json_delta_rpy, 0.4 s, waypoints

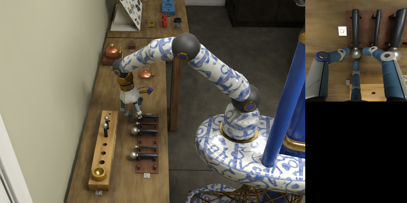R 512 -9 41, -21 -5 -98, 27 96 -10, 33, tips 0 -25 146, 22 12 146, -21 12 147. Base. Camera 149 1090 1060, 19 -75 -63, -97 -26 1

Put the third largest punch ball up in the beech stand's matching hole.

{"arm": {"position": {"x": -3.3, "y": -1.3, "z": -18.6}, "rotation": {"roll": 0.0, "pitch": -0.1, "yaw": 0.0}, "index": {"index_x": 0.1, "index_y": 0.0, "index_z": -0.1}, "middle": {"middle_x": -0.1, "middle_y": 0.1, "middle_z": 0.0}}, "base": {"forward": -0.1, "left": 0.1, "turn_left": 0.0}}
